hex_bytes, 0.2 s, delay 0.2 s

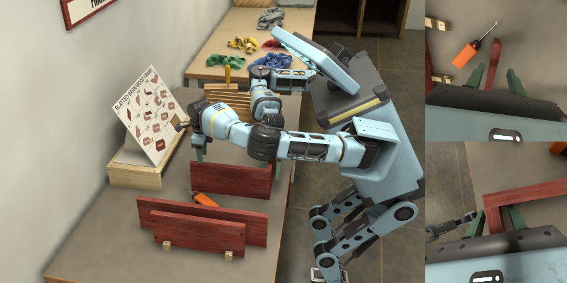R 186 1020 1304, -8 91 -41, -98 0 19, 50. L -74 946 1344, -1 100 2, 23 -1 97, 50. Base. Camera 1117, -2 55 84, 100 3 0

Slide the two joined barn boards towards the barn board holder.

89180F64D7FC7E28018BD8008008008008008008D8800800800
